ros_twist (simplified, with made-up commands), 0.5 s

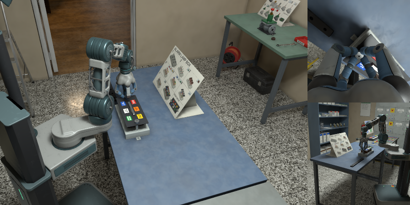R 491 43 108, 0 0 -100, -50 -86 0, 18, tips 0 -17 156, 18 0 156, 0 20 157, -19 0 157. Base. Camera -405 -927 1045, 61 52 -60, 66 -75 3

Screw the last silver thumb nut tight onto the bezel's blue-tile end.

twist: {linear: {x: 0.000, y: 0.000, z: 0.000}, angular: {x: 0.00, y: 0.00, z: -0.31}}
gripper: {position: 0.003}
thumb: {thumb_x: 0.000, thumb_y: 0.000, thumb_z: 0.000}
index: {index_x: -0.001, index_y: 0.002, index_z: 0.000}
middle: {middle_x: 0.000, middle_y: 0.000, middle_z: 0.000}
ring: {ring_x: 0.000, ring_y: 0.002, ring_z: 0.000}
cmd_vel: {linear: {x: 0.000, y: 0.000}, angular: {z: 0.000}}
